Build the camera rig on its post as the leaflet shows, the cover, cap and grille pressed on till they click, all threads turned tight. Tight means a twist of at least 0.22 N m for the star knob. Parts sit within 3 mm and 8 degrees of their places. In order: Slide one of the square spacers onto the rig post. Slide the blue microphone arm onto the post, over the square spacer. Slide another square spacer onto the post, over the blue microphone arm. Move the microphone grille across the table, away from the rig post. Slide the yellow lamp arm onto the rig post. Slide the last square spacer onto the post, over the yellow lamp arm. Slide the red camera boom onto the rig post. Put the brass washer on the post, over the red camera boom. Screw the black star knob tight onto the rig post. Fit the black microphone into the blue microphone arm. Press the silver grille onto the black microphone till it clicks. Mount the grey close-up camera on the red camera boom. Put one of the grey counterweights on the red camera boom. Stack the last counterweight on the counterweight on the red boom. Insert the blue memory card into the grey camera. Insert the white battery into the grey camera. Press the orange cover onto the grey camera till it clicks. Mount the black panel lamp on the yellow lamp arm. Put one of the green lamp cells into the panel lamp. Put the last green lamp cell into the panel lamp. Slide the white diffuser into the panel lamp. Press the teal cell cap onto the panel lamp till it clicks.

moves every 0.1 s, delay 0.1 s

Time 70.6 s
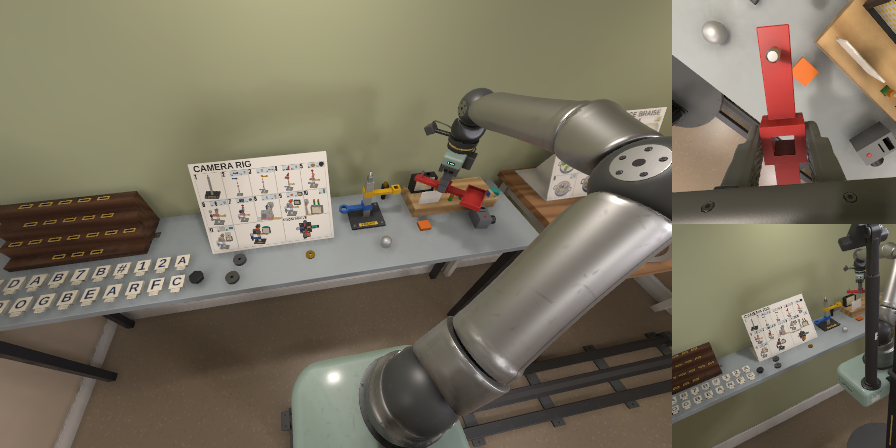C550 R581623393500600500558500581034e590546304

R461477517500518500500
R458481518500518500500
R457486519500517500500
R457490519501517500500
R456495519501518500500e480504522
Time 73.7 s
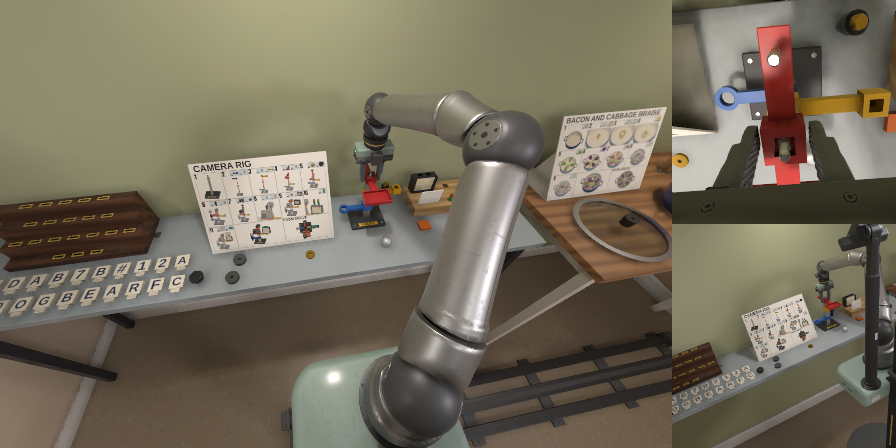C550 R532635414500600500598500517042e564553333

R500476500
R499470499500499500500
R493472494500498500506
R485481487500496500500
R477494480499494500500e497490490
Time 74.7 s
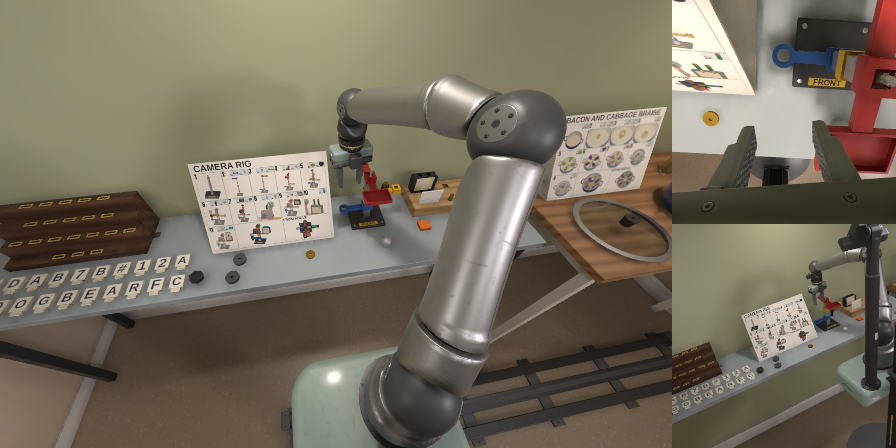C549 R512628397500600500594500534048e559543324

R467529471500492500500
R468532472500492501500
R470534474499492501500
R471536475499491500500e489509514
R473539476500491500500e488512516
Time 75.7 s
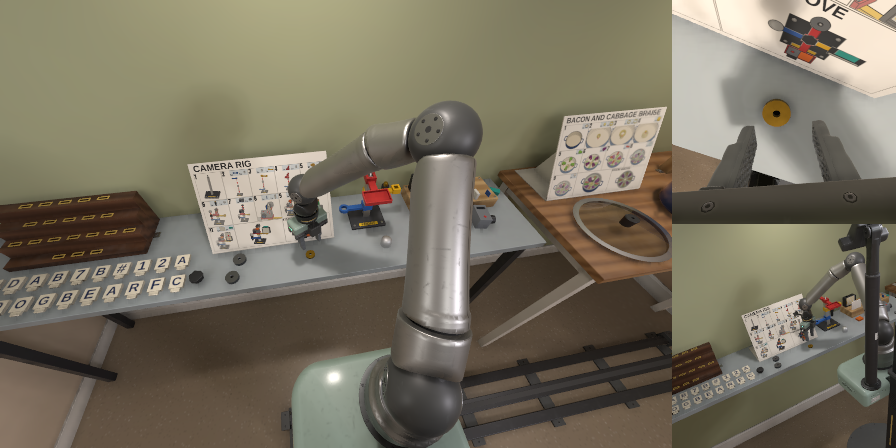C550 R482669371500600500579500561048e544551336

R498519498500497500500
R499508499
hold
hold
hold
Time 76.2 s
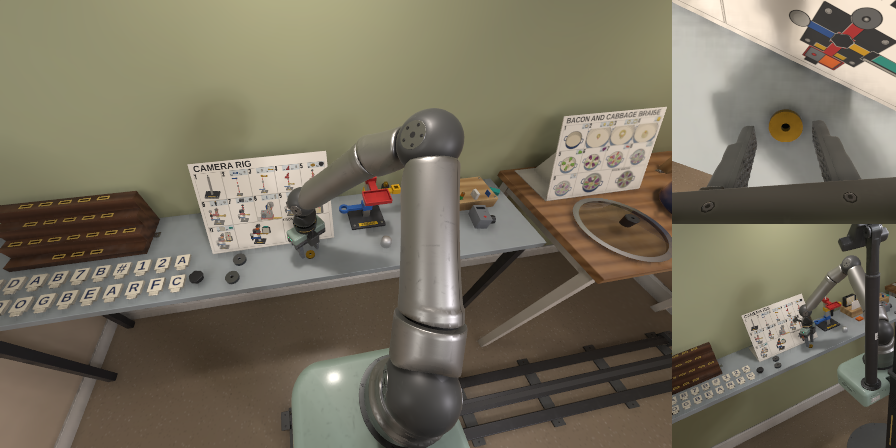C549 R481676370500600500577500564048e541556341

R501505500
R502510499
R501511499
R500509500
R500505500
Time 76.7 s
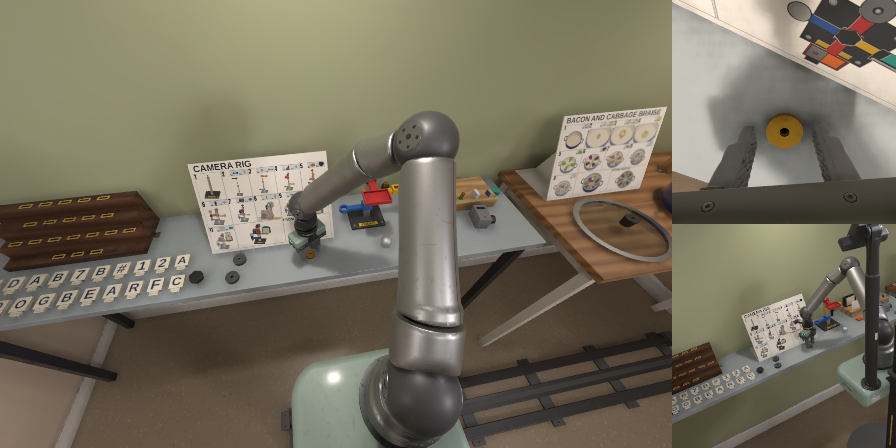C549 R482680369500600499577500564048e540557342

hold
hold
R500500501501500500460
R500500500501500500460
R500500500500500500469
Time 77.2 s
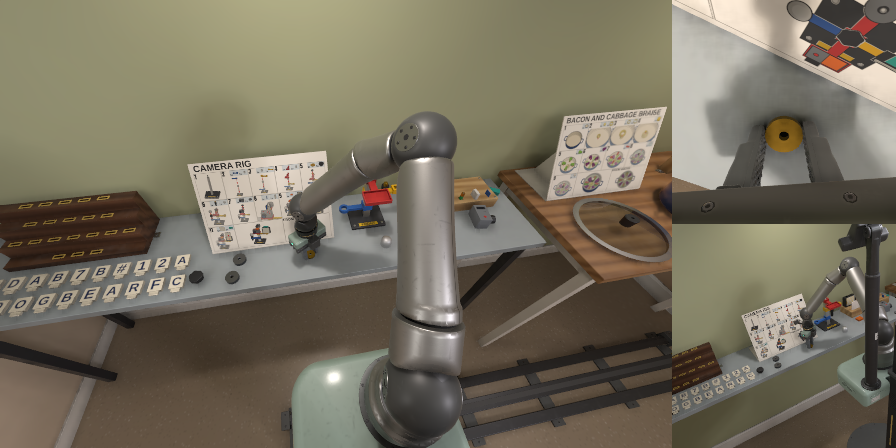C549 R482681370500600500577500564031e539558342

hold
R500500500
hold
hold
hold
R500490500
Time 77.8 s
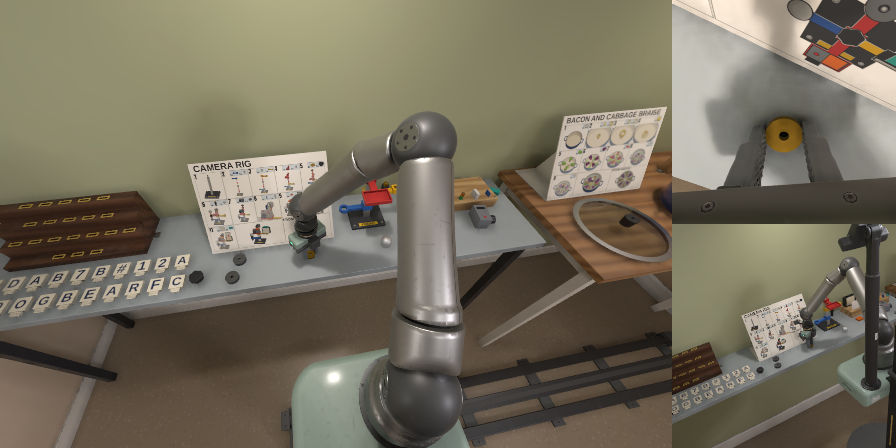C549 R482681369500600500577500564030e539558342

R501478501500501500500
R504465503500504500500e514483486
R508456508500507500500
R515454513500508500500
R520455517499508500500
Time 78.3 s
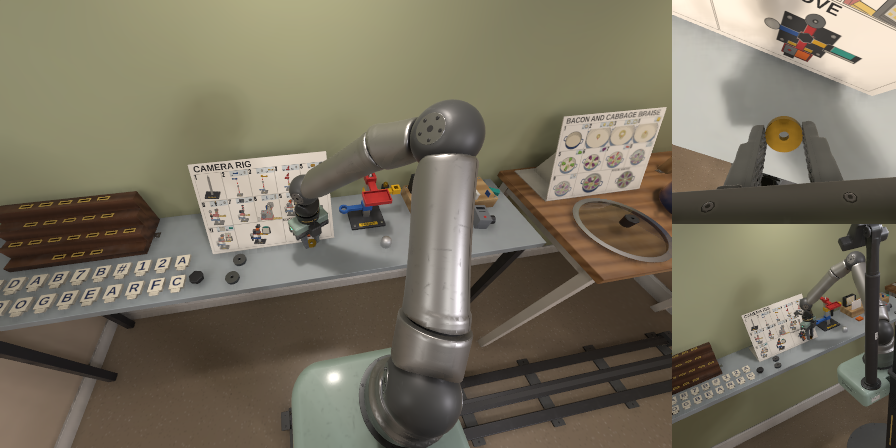C549 R485664372500600501581500558030e544551336

R524458522499509500500
R527461524500509500500e518491484
R529463526500509500500
R531465527500509500500
R532468528500508500500
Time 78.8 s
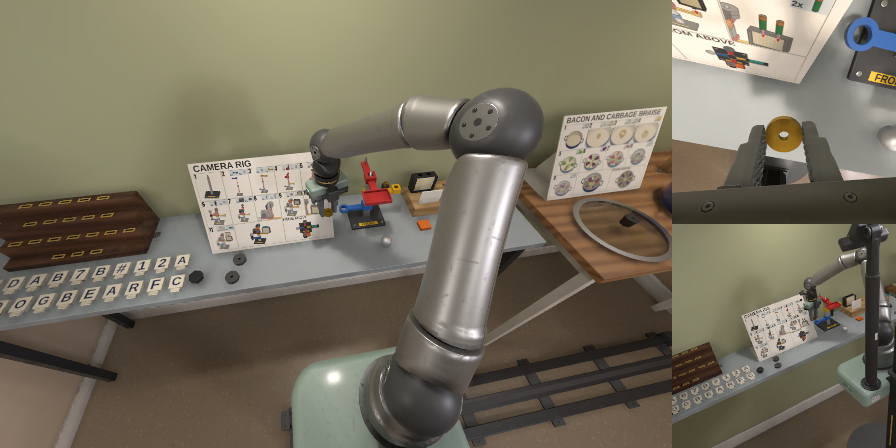C549 R499641385500600500590500544030e554543326

R533470530500508500500
R535472531500509500500
R535474531500509499500e510505504
R536477532500509499500e510509508
R536481532500508500500
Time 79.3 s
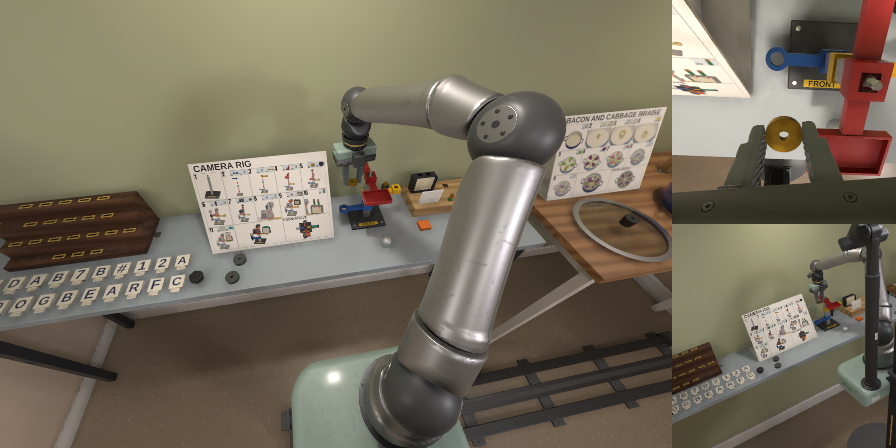C549 R518626402500600500596500528030e559543324

R532487528500507500500
R526494523501506499500
R515504514501504499500
R506510506
R501508501
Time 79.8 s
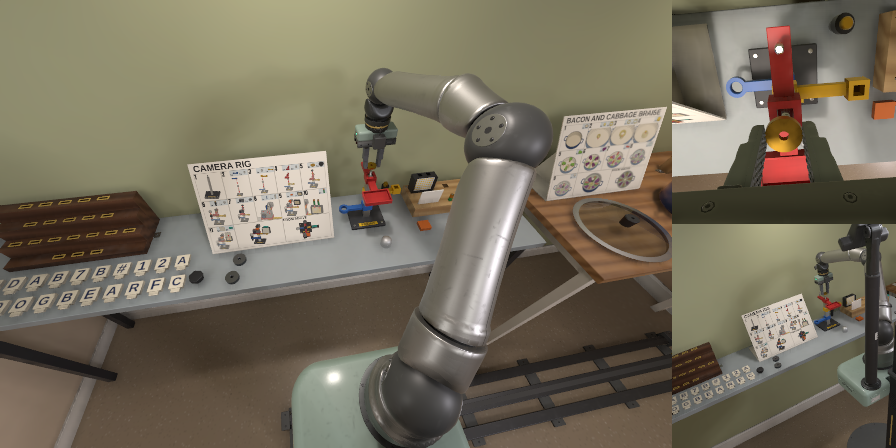C550 R532622414500600500598500518030e562549329

R500503500
hold
hold
hold
R500502500
R500504500
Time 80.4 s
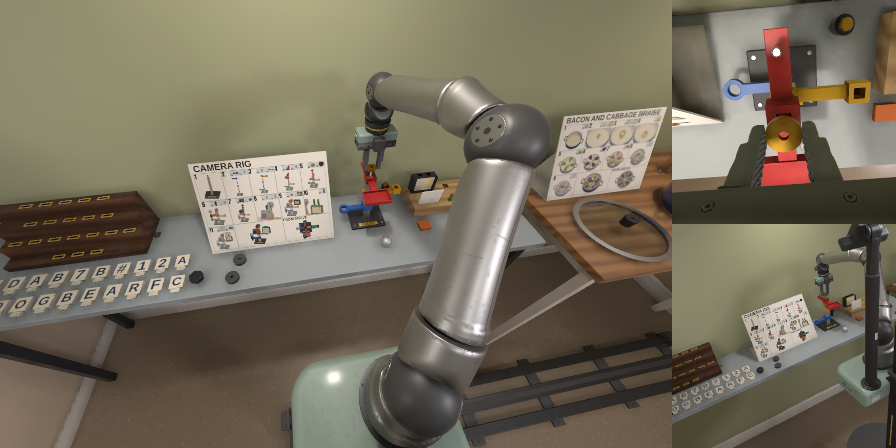C549 R532624414500600500598500518030e562549330

R500505500
R500505500
R500505500
R500505500
R500504500
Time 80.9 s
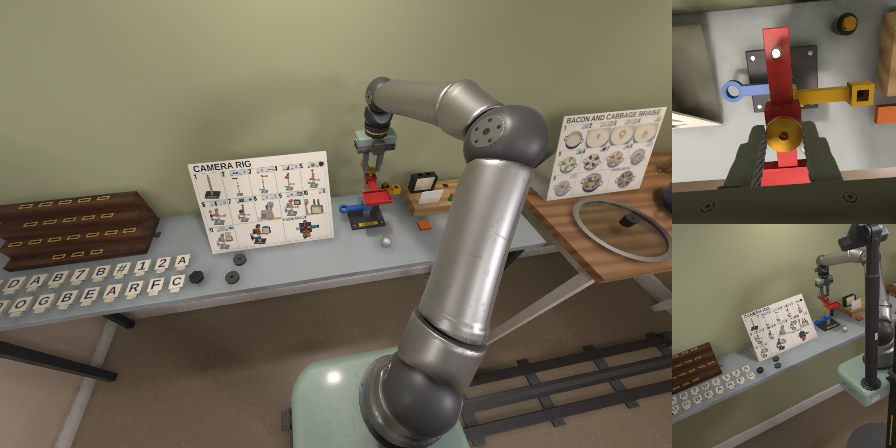C549 R532627414500600500598500518030e563550330

R500504500
R500505500
R500505500
R500505500
R500504500
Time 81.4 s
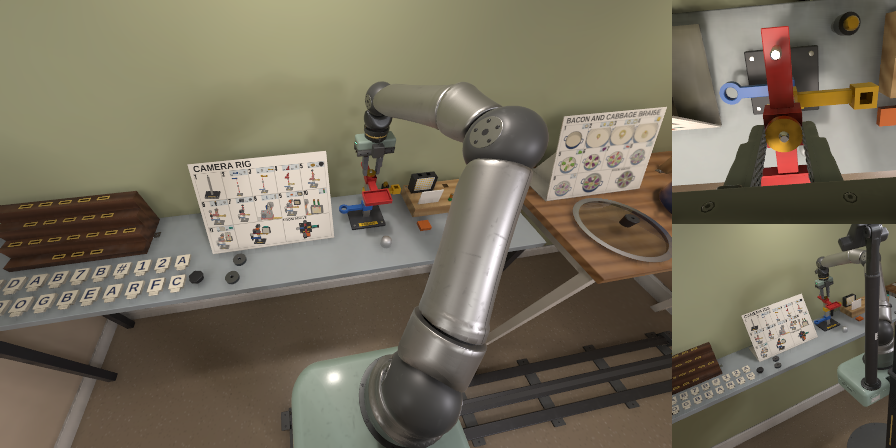C549 R532629414500600500598500518030e563551331

R500502500
hold
hold
R500500500499500500510
R500500500499500500509
hold
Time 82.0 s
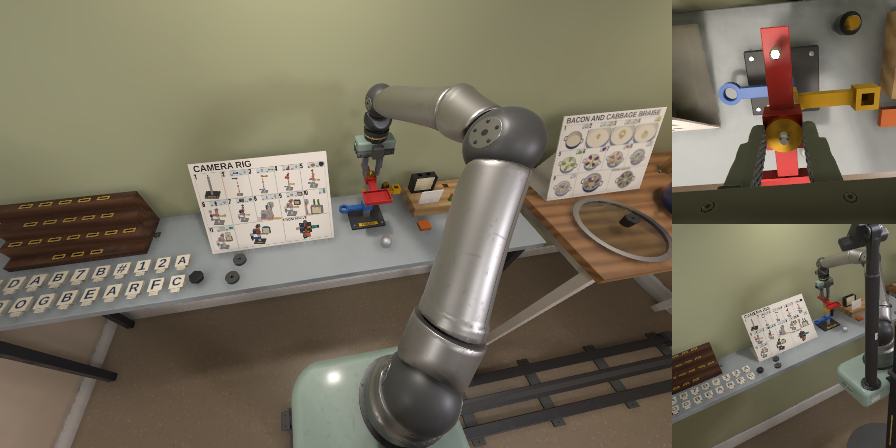C549 R532630414500600500598500518032e563551331

hold
R500495500
R500486500
R496481498501499500517e500495495
R489482494500496500500
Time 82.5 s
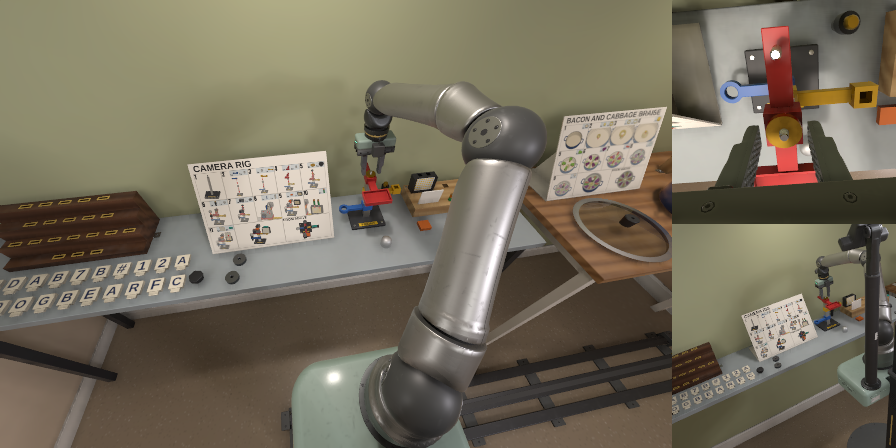C550 R532627414500600500598500518039e562550331

R478489489500493500500
R465496484500491500500
R457501479500489500500
R454506477500488500500
R453509477500488500500e488497501
